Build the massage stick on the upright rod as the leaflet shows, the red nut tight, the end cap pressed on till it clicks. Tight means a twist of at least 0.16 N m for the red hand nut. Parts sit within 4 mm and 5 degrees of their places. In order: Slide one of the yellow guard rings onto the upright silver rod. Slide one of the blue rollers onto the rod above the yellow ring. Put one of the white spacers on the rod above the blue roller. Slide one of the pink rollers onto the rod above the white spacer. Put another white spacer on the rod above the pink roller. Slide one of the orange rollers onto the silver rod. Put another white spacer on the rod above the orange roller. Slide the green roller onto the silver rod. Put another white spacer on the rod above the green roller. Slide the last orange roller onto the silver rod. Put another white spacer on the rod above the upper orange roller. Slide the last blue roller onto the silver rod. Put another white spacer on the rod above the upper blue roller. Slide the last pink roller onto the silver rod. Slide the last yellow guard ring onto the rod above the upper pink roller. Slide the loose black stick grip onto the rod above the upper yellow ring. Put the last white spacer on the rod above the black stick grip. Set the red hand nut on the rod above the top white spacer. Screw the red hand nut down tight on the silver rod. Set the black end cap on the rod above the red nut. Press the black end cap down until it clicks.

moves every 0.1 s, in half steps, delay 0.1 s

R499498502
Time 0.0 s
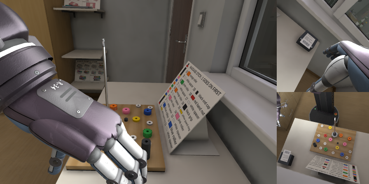C524 R491540284500600500600500494080t513490603i518589604m503590605r489590602l476588586e416500241

B501503502
B504512506
B507524512
B510536519
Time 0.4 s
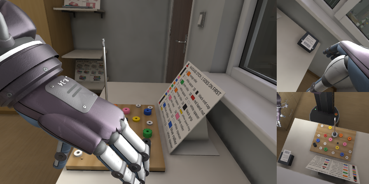C524 R492540288500600501600500495080t513490603i518589604m503590605r489590602l476588586e418500243

R500500510 B513546524
B516554528
B517558530
B517561532
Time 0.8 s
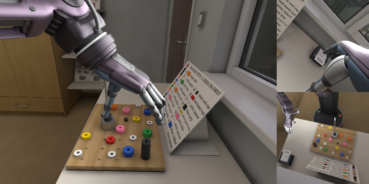C524 R502540321500600500600500502080t513490603i518589604m503590605r489590602l476588586e429500267

B517562532
B517559531
B516555529
B513547525
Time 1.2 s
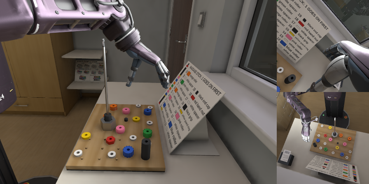C524 R510540362500600500599500512080t513490603i518589604m503590605r489590602l476588586e443500301

B511540521
B508528515
B505516508
hold
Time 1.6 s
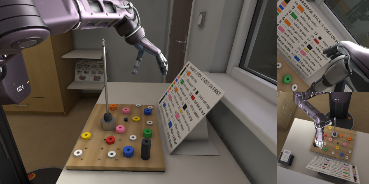C524 R513540386500600500598500517080t513490603i518589604m503590605r489590602l476588586e450500324

hold
hold
hold
hold
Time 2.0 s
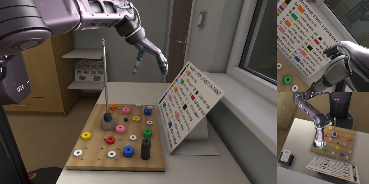C524 R513540385500600500598500517080t513490603i518589604m503590605r489590602l476588586e451500326

hold
hold
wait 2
Ri499500500m500489500r500496501
Ri497500500m500467492r500476499l501487505
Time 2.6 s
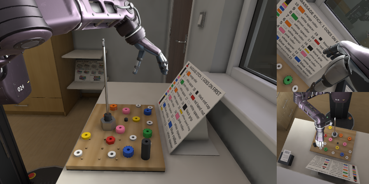C524 R513540386500600500598500518080t513490603i518589604m503590605r489590602l476588586e451500326

Ri496500500m501452473r501449481l504461502
Ri496500500m502459461r502449459l506446482
Rm502478465r503469455l505458462
Rl503481463
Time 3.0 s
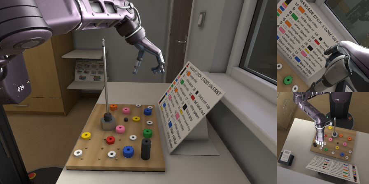C524 R513540386500600500598500518064t513490603i514589604m504543582r490542586l479551588e451500326

Rr500500489
Rl500501495
R498506506t500509501i500490501r500500499l500501497
R499522519504498501500t500511501i500488501
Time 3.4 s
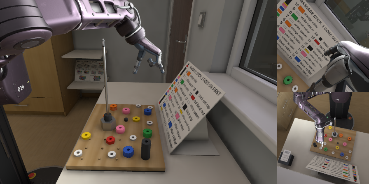C524 R513540386500600500598500518060t513489603i513588604m505536563r492534557l482532552e451500326

R499546533509494501500t500515501i500487501
R493576544515492503500t500512500i500490500
R488596548519490504500t500504500i500497500
R484606547524490505500t501516500i501484499m500500498r500500498l501500499e519554494
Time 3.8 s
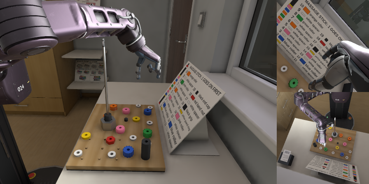C524 R513548391499600505598500520038t513504605i513574606m505536563r492534556l482533550e453504327

R480608545524490505500t500502500i500500499m500500499r500500499l501500500
R478608541521490505500t501517498i501485498m500500498r500500499l500500499
R480608539520492507500t499497500i499505500m500500501r500500501l500500501
R479610537520492507500
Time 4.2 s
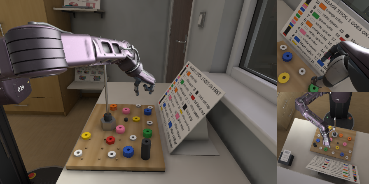C524 R509569400494598520596500527025t513513605i513566605m505536562r492534555l482533549e457516326

R479606537521492505500e514568508
R480600535519494504500
R484584530517494504500
R488564524
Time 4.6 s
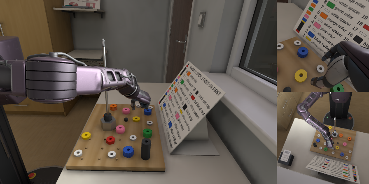C524 R506590408489594532595500532029t512510605i513569605m505536562r492534556l482533550e460529328

R494540515506498502500
R496518509
hold
hold
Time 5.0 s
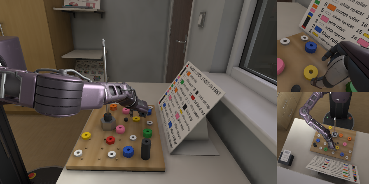C524 R504600411486592537594500534030t512510605i512569605m505536563r492534556l482533550e461537329

hold
hold
hold
R497498500
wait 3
R496516509t500503500i500498500
R493532517t501508499i501493500m500500498r500500498l500500498
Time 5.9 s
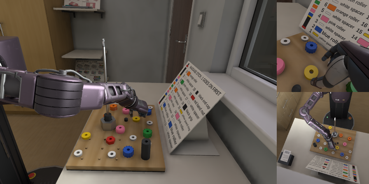C524 R504600411487592537594500534030t512510605i512569605m505536563r492534556l482533550e461537329

R493540520t500503500i500497500m500500499r500500499l500500499
R495534518t500507499i500494499m500500498r500500498l500500498
R495520511t500504500i500495500m500500501r500500501l500500501
R497510505t500504500
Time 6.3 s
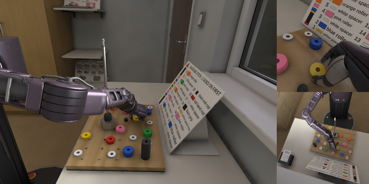C524 R503607415486592537594500534021t513516604i513563605m505536561r492534554l482533549e462542332

Rt500499500i500500501
R499502502t500504499i500496499m500500499r500500499l501500500
Rt500507499i500494499m500500497r500500497l501500498
Rt501509499i501492499
